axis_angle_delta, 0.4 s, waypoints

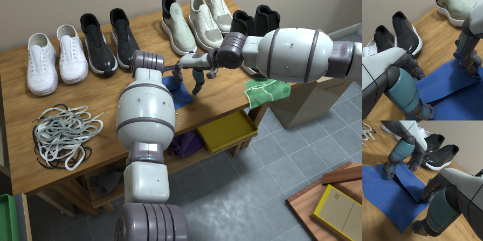R 871 -85 793, 3 13 -99, 90 42 8, 60, tips 21 18 153, 30 98 155, 6 98 155. L 928 55 783, 0 1 -100, -100 1 0, 65, tips 21 -5 154, 30 -90 155, 6 -90 155. Base. Camera 310 220 1495, 50 -25 -83, -43 -90 1

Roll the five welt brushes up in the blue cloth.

right position: 0.0 0.0 0.0; rotation: -0.41 0.37 0.83 0.2; thumb: 0.0 0.0 0.0; middle: 0.0 0.0 0.0
left position: 0.0 0.0 -0.1; rotation: -0.21 0.95 -0.21 0.1; gripper: 4.9; thumb: 0.1 -1.5 0.0; index: 0.0 0.8 -0.2; middle: 0.0 0.3 -0.2
